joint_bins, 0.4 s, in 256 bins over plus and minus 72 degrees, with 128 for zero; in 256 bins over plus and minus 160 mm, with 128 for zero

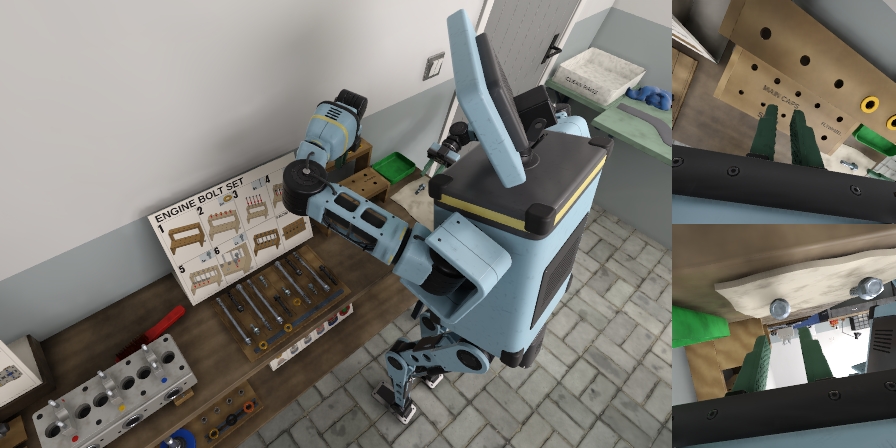R joints 65 76 -79 99 150 -60 72, 363 -285 55, -6 90 -42, -100 -6 1, 32. L joints 115 20 -88 91 92 -92 84, 502 57 223, 9 -1 -100, 23 -97 3, 15. Torso joints 473. Base. Camera -86 753 1002, 42 -50 -76, -71 -70 7

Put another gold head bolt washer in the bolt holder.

127 127 128 127 128 128 128 73 127 159 127 159 130 127 163 36 130 128 128 128
